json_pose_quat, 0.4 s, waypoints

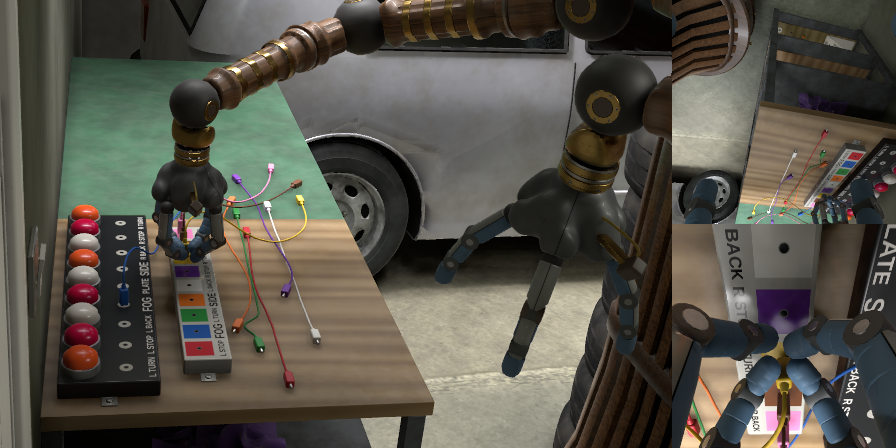R 735 -307 54, 1 -5 -100, 71 -71 4, 17, tips 0 -20 173, 13 0 170, 0 17 171, -18 0 171. L 394 367 322, 5 -20 -98, 53 83 -15, 195, tips 0 110 179, 110 0 179, 0 -110 179, -110 0 179. Base. Camera 891 1336 885, -23 -88 -42, -97 21 10
{"right": {"position": [0.735, -0.307, 0.054], "rotation": [0.026, 0.924, 0.382, -0.007], "gripper": 0.017, "thumb": [0.000, -0.020, 0.173], "index": [0.013, 0.000, 0.170], "middle": [0.000, 0.017, 0.171], "ring": [-0.018, 0.000, 0.171]}, "left": {"position": [0.394, 0.367, 0.322], "rotation": [0.051, 0.273, 0.956, -0.091], "gripper": 0.195, "thumb": [0.000, 0.110, 0.179], "index": [0.110, 0.000, 0.179], "middle": [0.000, -0.110, 0.179], "ring": [-0.110, 0.000, 0.179]}, "base": [0.000, 0.000, 0.000]}

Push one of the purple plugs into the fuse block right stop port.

{"right": {"position": [0.736, -0.308, 0.059], "rotation": [0.011, 0.927, 0.374, -0.005], "gripper": 0.048, "thumb": [0.000, -0.034, 0.179], "index": [0.034, 0.000, 0.179], "middle": [0.000, 0.034, 0.179], "ring": [-0.034, 0.000, 0.179]}, "left": {"position": [0.395, 0.367, 0.322]}}
